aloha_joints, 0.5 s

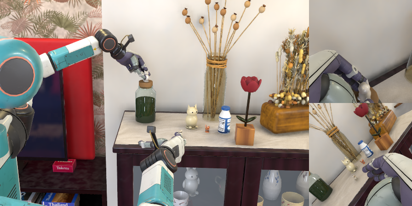R joints 78 7 -89 93 -142 12 -57, 418 325 103, -43 88 -21, 90 44 0, 93, tips 15 -14 120, 21 108 117, 4 109 121, -13 110 118, -28 105 96. L joints 73 107 -56 82 -101 61 -114, 368 745 197, 55 -15 -82, -26 -97 0, 23, tips 16 -28 122, 24 -66 123, 6 -66 123, -8 -28 64, -17 -31 56. Torso joints 636. Camera 376 -735 579, 2 95 -32, 100 -2 2
[1.280, 1.860, -0.980, 1.438, -1.757, 1.060, -1.989, 0.25, 0.016, -0.028, 0.122, 0.024, -0.066, 0.123, 0.006, -0.066, 0.123, -0.008, -0.028, 0.064, -0.017, -0.031, 0.056, 1.357, 0.122, -1.559, 1.629, -2.473, 0.215, -1.002, 1.00, 0.015, -0.014, 0.120, 0.021, 0.108, 0.117, 0.004, 0.109, 0.121, -0.013, 0.110, 0.118, -0.028, 0.105, 0.096, 0.636]

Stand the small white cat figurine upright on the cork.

[1.280, 1.859, -0.981, 1.437, -1.757, 1.059, -1.989, 0.48, 0.015, -0.018, 0.122, 0.023, -0.078, 0.123, 0.007, -0.077, 0.123, -0.009, -0.030, 0.076, -0.017, -0.032, 0.069, 1.358, 0.121, -1.559, 1.629, -2.473, 0.215, -1.002, 1.00, 0.015, -0.015, 0.119, 0.021, 0.107, 0.117, 0.004, 0.109, 0.121, -0.013, 0.110, 0.118, -0.028, 0.105, 0.096, 0.636]
